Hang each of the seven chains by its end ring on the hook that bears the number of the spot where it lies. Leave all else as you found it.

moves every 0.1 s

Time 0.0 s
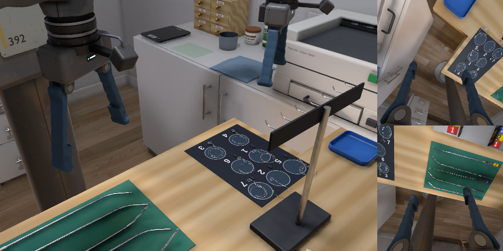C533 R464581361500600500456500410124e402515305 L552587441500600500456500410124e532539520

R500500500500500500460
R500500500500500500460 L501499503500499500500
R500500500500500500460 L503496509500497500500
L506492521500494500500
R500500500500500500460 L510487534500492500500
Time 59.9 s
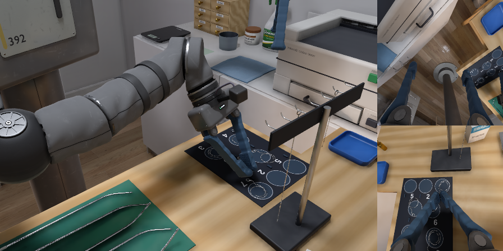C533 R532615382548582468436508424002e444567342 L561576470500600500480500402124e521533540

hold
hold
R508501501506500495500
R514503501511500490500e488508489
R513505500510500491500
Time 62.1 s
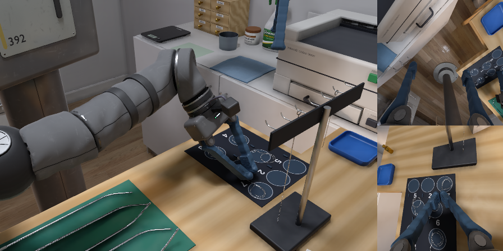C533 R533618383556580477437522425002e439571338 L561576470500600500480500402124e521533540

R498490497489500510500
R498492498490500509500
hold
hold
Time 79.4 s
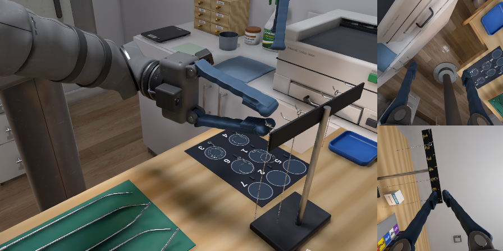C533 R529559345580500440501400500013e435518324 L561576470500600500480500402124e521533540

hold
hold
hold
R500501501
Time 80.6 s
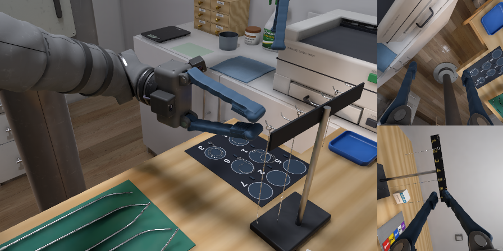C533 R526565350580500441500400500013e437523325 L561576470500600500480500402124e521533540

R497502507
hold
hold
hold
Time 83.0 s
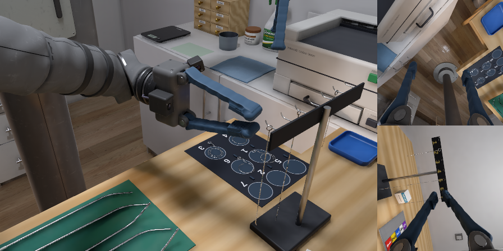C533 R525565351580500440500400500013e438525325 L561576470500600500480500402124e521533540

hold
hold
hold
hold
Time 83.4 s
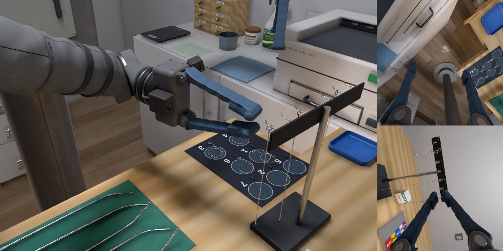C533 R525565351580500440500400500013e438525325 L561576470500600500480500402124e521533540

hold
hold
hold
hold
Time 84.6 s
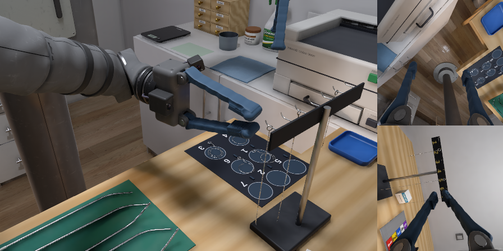C533 R525565351580502440500400498013e438525325 L561576470500600500480500402124e521533540

R498504507515505499500e502512500
R498506510519506498500e504516503
R500507515521507498500e508519506
R501509519522508498500e510522509
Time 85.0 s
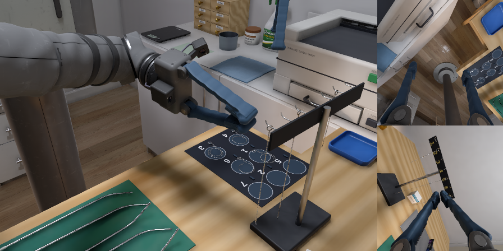C533 R525567355575515436498403475002e439530326 L561576470500600500480500402124e521533540

R503511524523508499500e514523514
R505513527523508499500e516522518
R508515532522508498500e518522522
R511517535522508498500e520521526
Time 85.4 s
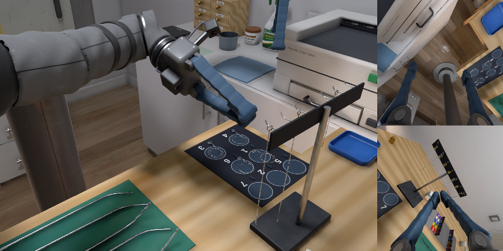C533 R526571364570530435494412452002e444538332 L561576470500600500480500402124e521533540

R512520538522507498500e520520528
R513521539522507498500e519518529
R514523540523507498500
R515524540523507499500
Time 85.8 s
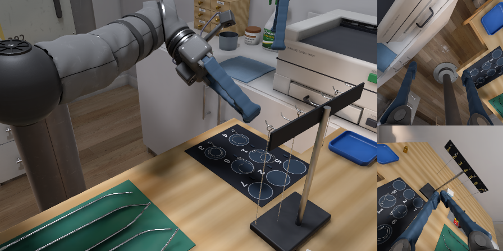C533 R531580379564548440485431429002e451545342 L561576470500600500480500402124e521533540

R515525538523507499500
R514527538522507498500
R514529536522507498500
R514531535522507498500
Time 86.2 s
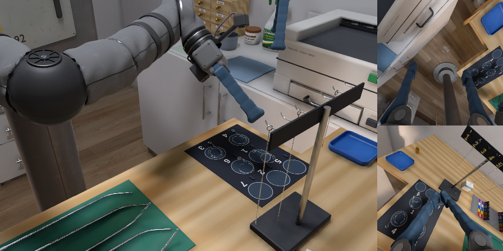C533 R536589392559563449477453415002e455552352 L561576470500600500480500402124e521533540

R513533532523507498500
R512536530523507498500
R511538527523507498500
R509541523523507498500
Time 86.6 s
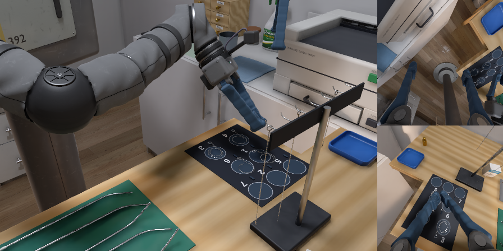C533 R540602403556574463468478408002e456560359 L561576470500600500480500402124e521533540

R507540517523507498500
R505536512522507498500
R503528506519506498500e489518490
R501519503515505498500
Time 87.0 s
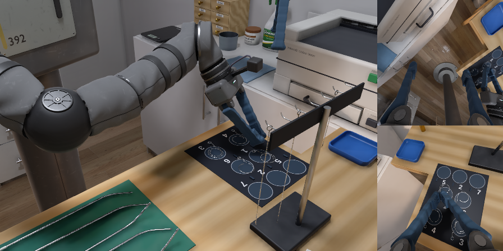C533 R542614407554581478459502409002e453568359 L561576470500600500480500402124e521533540

R500509500509503498500
R500504501505501499500
hold
hold
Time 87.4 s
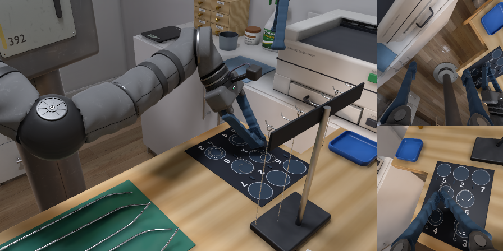C533 R542616407555582482458508410002e451570357 L561576470500600500480500402124e521533540

hold
R500504498501507499500
R501507497503514498500
R501509498503513499500
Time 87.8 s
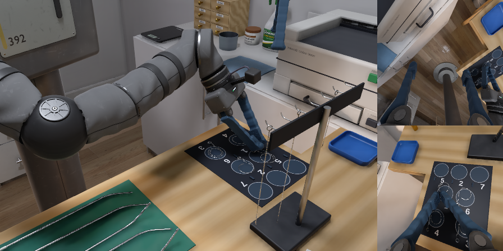C533 R542617407554582479452510413002e451571358 L561576470500600500480500402124e521533540

R501507499
R499504499500502500500
R498502498
R497502496498500501500
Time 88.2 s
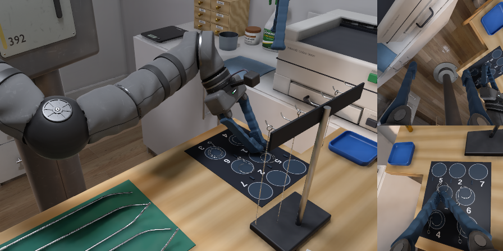C533 R542618406553581477446511416002e451572360 L561576470500600500480500402124e521533540

R496503494497500502500
R496503494495500503500
R497503494495500504500
R498503495496500503500
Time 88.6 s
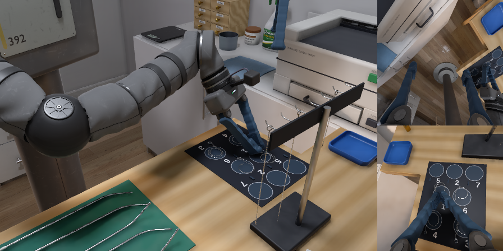C533 R541618405551582473446506416000e452572361 L561576470500600500480500402124e521533540

hold
hold
hold
R500504501
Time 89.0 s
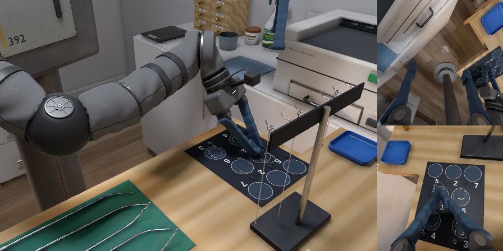C533 R541619404550582471446504416000e452572361 L561576470500600500480500402124e521533540

R501506501
hold
R501505502
R501499502
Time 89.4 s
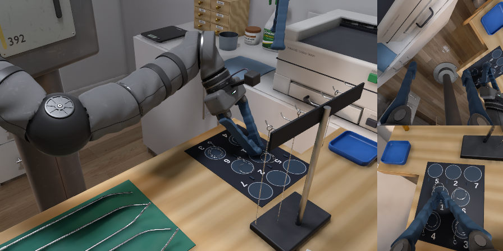C533 R541619404550582471446503416000e452572361 L560576470500600500480500402124e521533540

R501491502500500501500
R501479501496498501500
R501469499491496501500e510481504
R501465498485494502500e512476507
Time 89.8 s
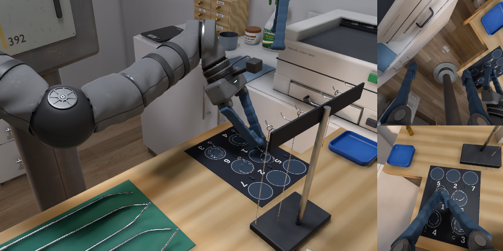C533 R541613404550581469448499415000e454569362 L561576470500600500480500402124e521533540

R502465496481493502500
R503465495479492503500
R504465495478491503500
R504465494478491503500
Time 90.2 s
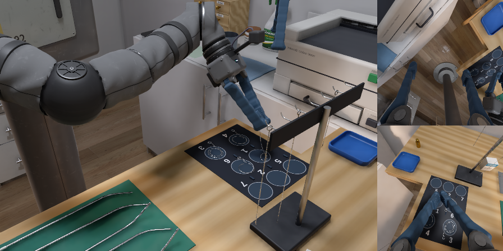C533 R542599402552572454458474413000e458560365 L561576470500600500480500402124e521533540

R505465493478491503500
R506465492478491503500
R507465492478491503500
R507465490478491503500
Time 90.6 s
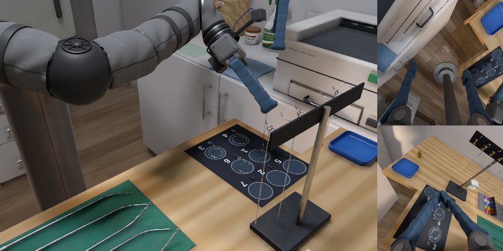C533 R544587400556559442469450419000e461553368 L561576470500600500480500402124e521533540

R508466489478491503500
R510467488478491503500e504477500
R511468487477491503500e503476498
R512469486478491503500
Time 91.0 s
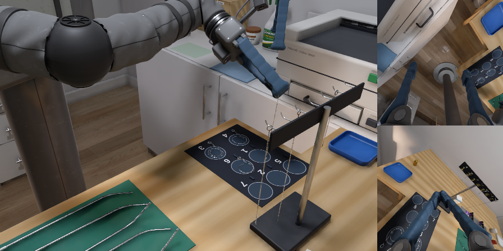C533 R548575395561544434480429433000e462545369 L561576470500600500480500402124e521533540

R513470484478491503500
R515472482478491503500
R516473481478491503500
R517476480478490503500
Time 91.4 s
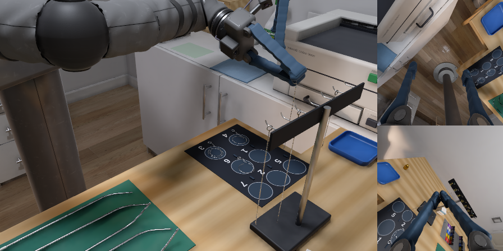C533 R553565389567528431489412453000e462538366 L561576470500600500480500402124e521533540

R518478478478490503500
R519482476478490503500
R520486476479491503500e495477489
R519490477479491503500
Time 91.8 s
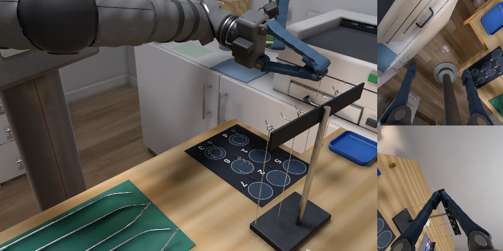C533 R560559381574512434496403477000e461530362 L561576470500600500480500402124e521533540

R517493480479491503500
R513497485482492503500
R509498490486493502500
R505500495491496502500
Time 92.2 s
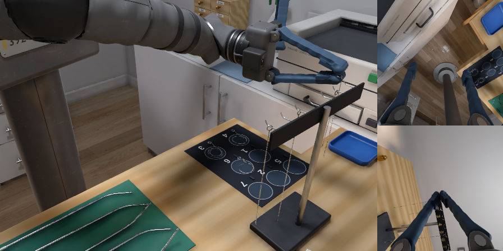C533 R565558376580501440500400498000e459526359 L561576470500600500480500402124e521533540

R502500498
R500500500499499500500
hold
hold
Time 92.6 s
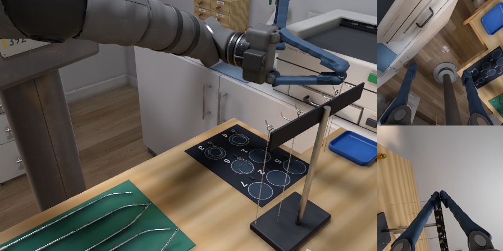C533 R565558376581500441500400500000e459525359 L561576470500600500480500402124e521533540

hold
hold
hold
hold
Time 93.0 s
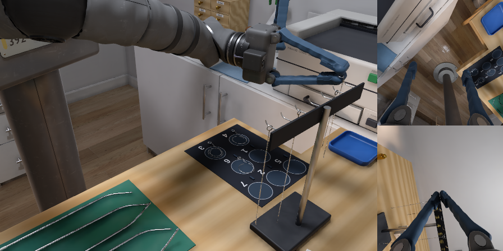C533 R565558376581500441500400500000e459525359 L561576470500600500480500402124e521533540

hold
hold
hold
hold
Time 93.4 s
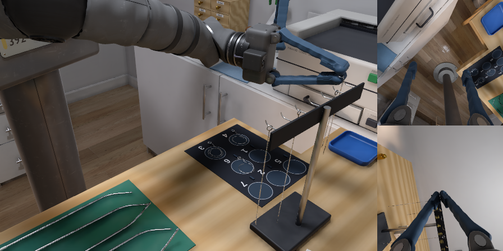C533 R565558376581500441500400500000e459525359 L561576470500600500480500402124e521533540

hold
hold
hold
hold
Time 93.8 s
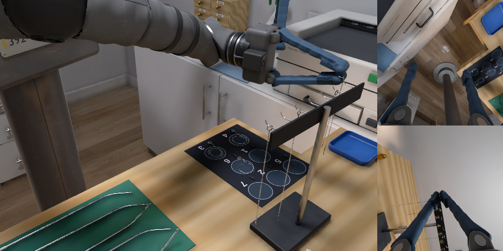C533 R565558376581500441500400500000e459525359 L561576470500600500480500402124e521533540

hold
hold
hold
hold
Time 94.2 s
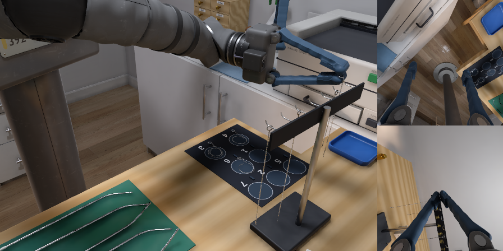C533 R565558376581500441500400500000e459525359 L561576470500600500480500402124e521533540

hold
hold
hold
hold
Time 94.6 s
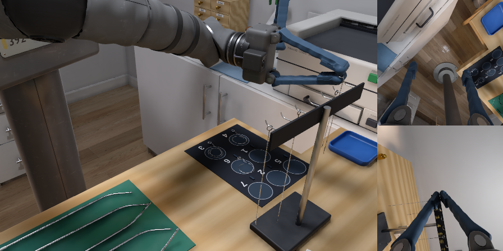C533 R565558376581500441500400500000e459525359 L561576470500600500480500402124e521533540

hold
hold
hold
hold
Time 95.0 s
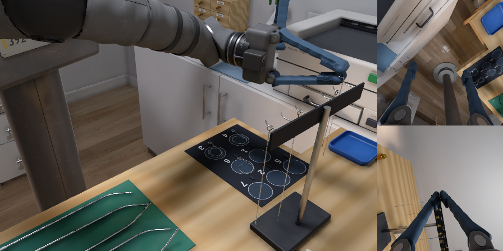C533 R565558376581500441500400500000e459525359 L561576470500600500480500402124e521533540

R500500498
R501500496500501501500
R501500496
R501500496
